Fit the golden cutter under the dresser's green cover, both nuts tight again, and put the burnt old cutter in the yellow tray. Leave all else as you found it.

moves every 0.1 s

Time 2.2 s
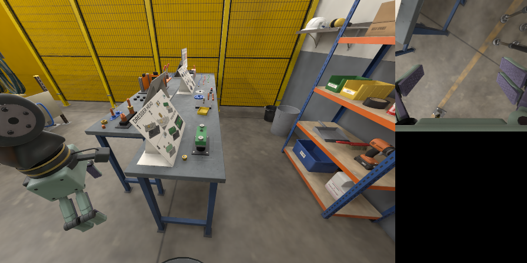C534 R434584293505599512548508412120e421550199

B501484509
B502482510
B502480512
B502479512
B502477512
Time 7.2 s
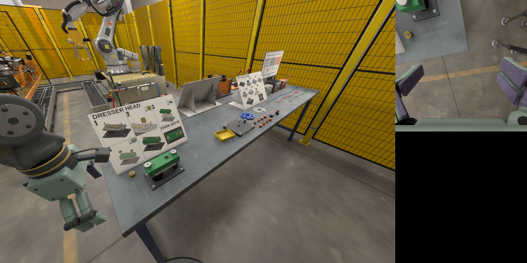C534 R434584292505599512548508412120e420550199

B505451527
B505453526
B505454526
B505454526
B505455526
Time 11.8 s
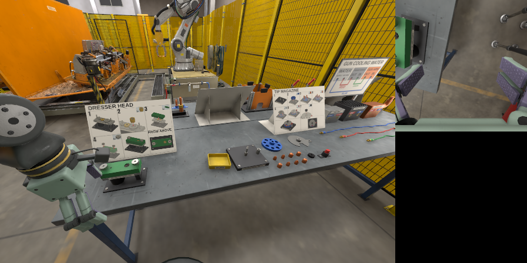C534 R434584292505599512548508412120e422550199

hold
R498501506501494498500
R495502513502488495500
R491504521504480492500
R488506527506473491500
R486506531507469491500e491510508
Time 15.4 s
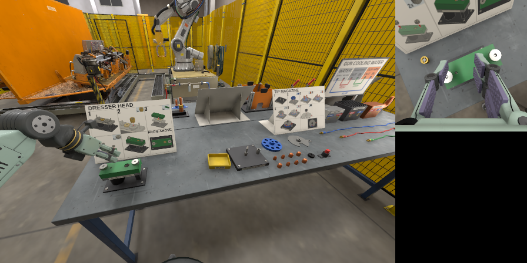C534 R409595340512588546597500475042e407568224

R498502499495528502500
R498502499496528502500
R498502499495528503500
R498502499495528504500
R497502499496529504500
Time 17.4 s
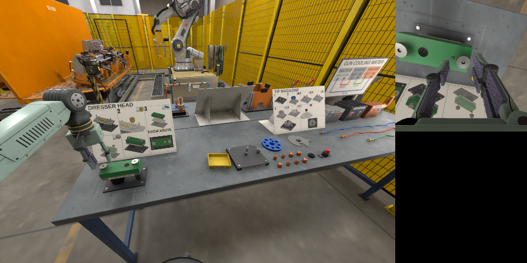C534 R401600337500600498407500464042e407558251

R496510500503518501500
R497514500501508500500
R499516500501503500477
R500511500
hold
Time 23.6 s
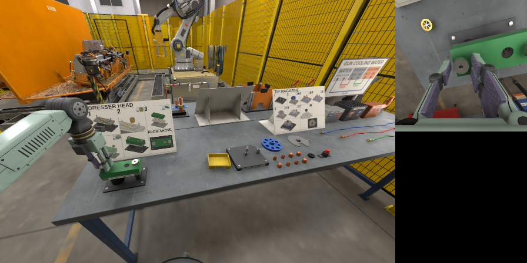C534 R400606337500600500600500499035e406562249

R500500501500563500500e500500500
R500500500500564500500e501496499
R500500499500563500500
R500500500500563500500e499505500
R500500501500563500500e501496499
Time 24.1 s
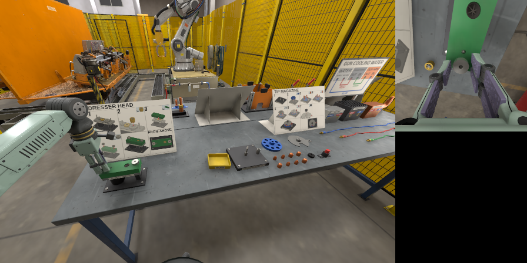C534 R400606337500600500532500405035e406563249

R500500500500564500500
R500500499500558500484
R500501500500539500500
hold
hold
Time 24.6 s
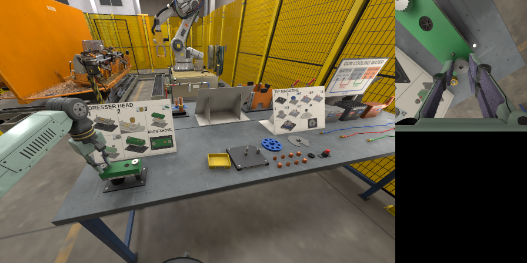C534 R400606337500600500455500411026e406564249

hold
hold
R500499500500496500500
R500499500500475500500
R500499500500452500500e503488498
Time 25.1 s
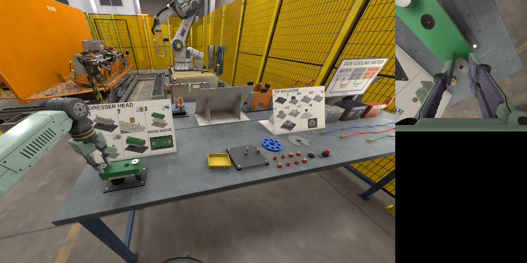C534 R400606337500600500467500406025e406563249

R500499500500439500500
R500499500500437500500
R500499500500436500500
R500499500500437500500
R501499500500438500500
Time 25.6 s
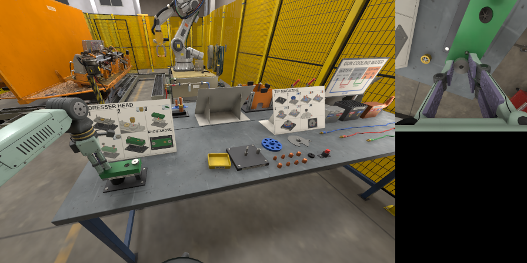C534 R400606337500600500570500428025e408556248

R501499500500438500500
R501499500500436500500
R501499500500437500500e502495499
R501499500500436500500
R501499500500436500500e501497499
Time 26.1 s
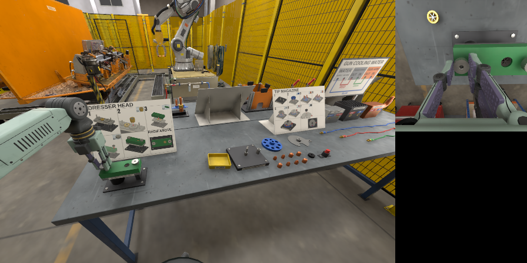C534 R400605337500600500595500532025e410551248

R501499500500438500500e499502500
R501499501500436500500
R501499501500436500500e499504500
R500499501500436500500
R500499501500437500500e500500500
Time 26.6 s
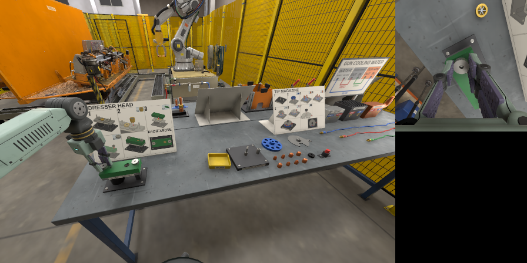C534 R400605337500600500514500599025e409551248

R500499501500437500500e499502500
R500499501500437500500
R500499501500437501500e500500500
R500499501500436501500e500501500
R500499501500441500500
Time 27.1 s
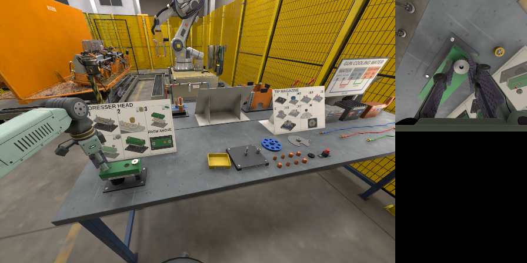C534 R400606337500600500423500564025e409551248

R500499500501461500500
hold
R500499500500497500500
hold
hold
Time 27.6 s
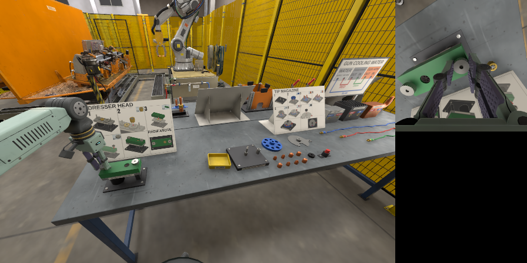C534 R400605337500600500403500524025e410549247

R500499500500500500510
hold
hold
hold
R500500500500505500500
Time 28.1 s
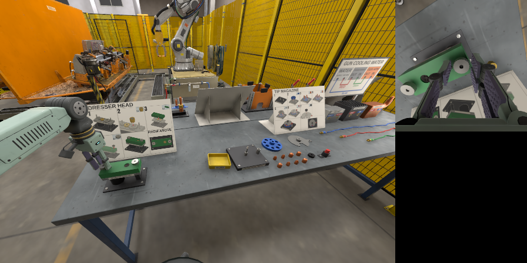C534 R400605337500600500403500524035e410549247

R500500500500525500500
R500500500500548500500
R500501500500560500500
R500501500500563500500
R500500500500563500500
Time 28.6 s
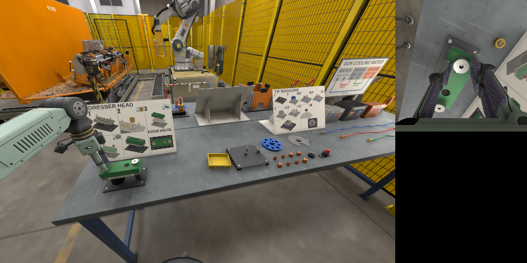C534 R400605337500600500448500585035e408554248

R500500500500563500500
R500500500500564501500
R500500500500564501500
R500500500500564500500e496515503
R500500500500563500500
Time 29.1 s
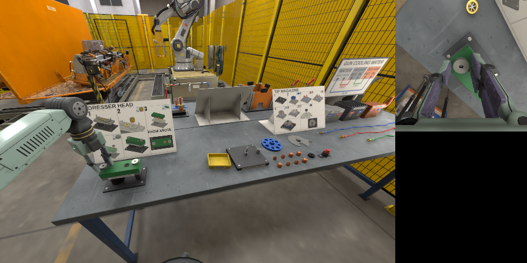C534 R400605337500600500554500584035e406561248

R500501501500563500500e500500501
R500500500500564500500
R500500500500563500500
R500500500500564500500e500499500
R500500500500564500500e502492499
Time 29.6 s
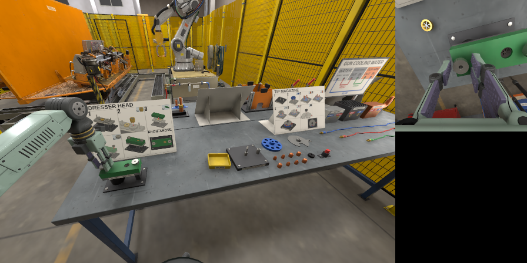C534 R401605337501600500599499487035e406562249

R500499499500563501500
R500500500500563500500
R500501501500564500500e500499500
R500500500500563500500
R500499499500564500500
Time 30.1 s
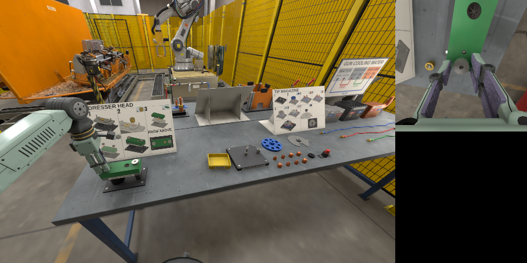C534 R400606337500600500543500410035e406561249

R500500500500564500500e500501500
R500501501500558500484e502493499
R500500500500538500500
R500500500500516500500
hold
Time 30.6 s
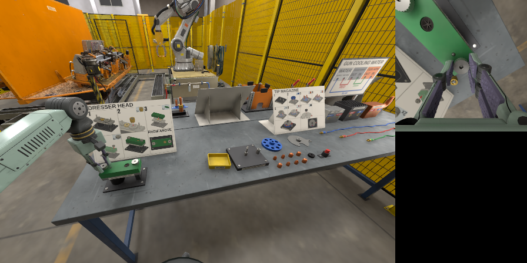C534 R400605337500600500455500411026e406561249

hold
hold
R499500500500496500500
R499500500500475500500
R500500500500452500500
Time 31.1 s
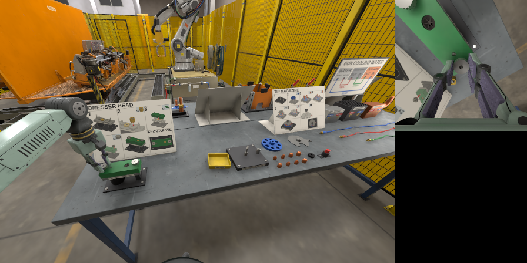C534 R400605337500600500467500406025e406560248

R500500500500439500500
R500500500500437500500
R500500500500438500500
R500500500500436500500
R500500500500437500500
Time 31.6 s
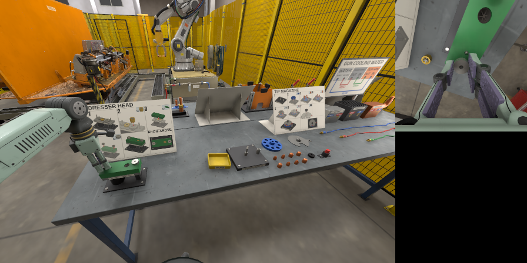C534 R400605337500600500569500427025e408554248

R500500500500436500500e503491499
R500500499500437500500e501496500
R500500499500437500500
R500500500500436500500e500501500
R501500500500438500500
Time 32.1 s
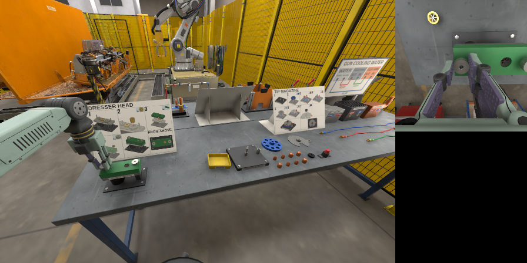C534 R400605337500600500595500531025e409551248

R501500500500437500500e498505500
R501500500500436500500e499502500
R501500500500436500500
R501500500500436500500e500501500
R501500500500437500500
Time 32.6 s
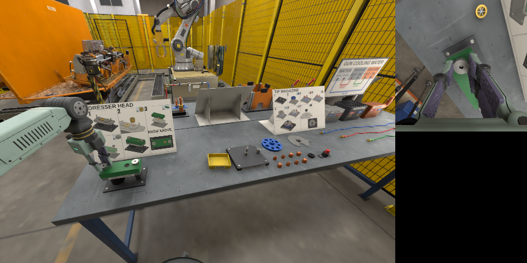C534 R400605337500600500514500599025e410551248

R501500500501436499500e499502500
R501500501501436500500e499501500
R501500501500438500500
R501500501500438500500
R501500501501440500500
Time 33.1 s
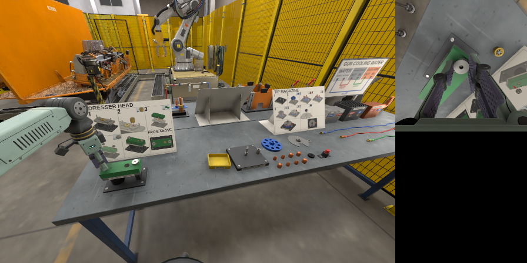C534 R400605337500600500417500555025e410549248

R500500501501462500500
R500500501500485500500
hold
hold
R500500501501500500510
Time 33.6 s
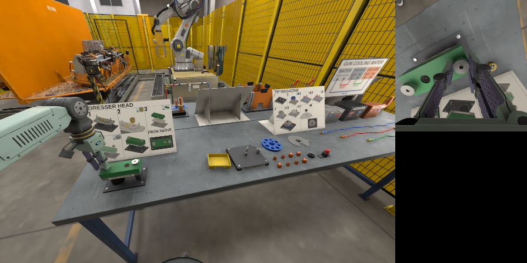C534 R400605337500600500403500524025e412546248

hold
hold
hold
R500500500500505500500
R500500500500525500500
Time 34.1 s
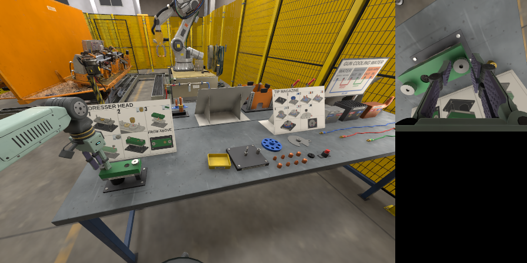C534 R400605337500600500403500526035e411546247

R500500500500548500500
R500500500500561500500e492519501
R500500500499564500500
R500500500499563500500
R500500500500563500500
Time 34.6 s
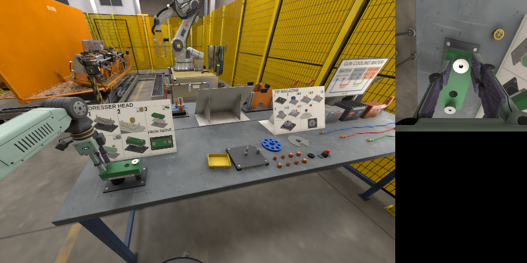C534 R400605337500600500468500595035e408554248

R500501500500564500500
R500500500500564500500
R500500500500564500500
R500500500500563500500
R500500500500562500500
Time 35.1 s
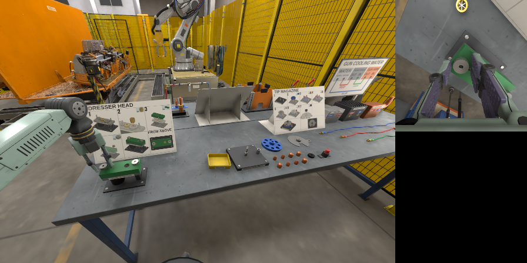C534 R400605337500600500571500571035e406560249

R500500500500564500500e499505501
R500501500500563500500e501498499
R500500500500565500500
R500500500500564500500
R500500500500564500500e500499499
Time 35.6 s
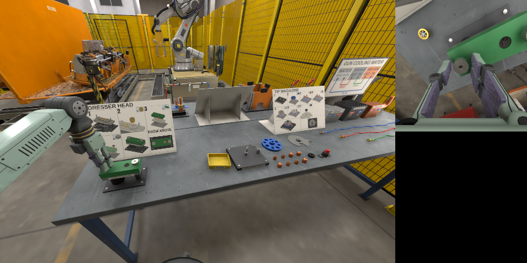C534 R400605337500600500594500466035e406562249

R500500500500563500500
R500499500500562500500
R500501500500563500500e500501500
R500501500500564500500e501495498
R500500499500564500500
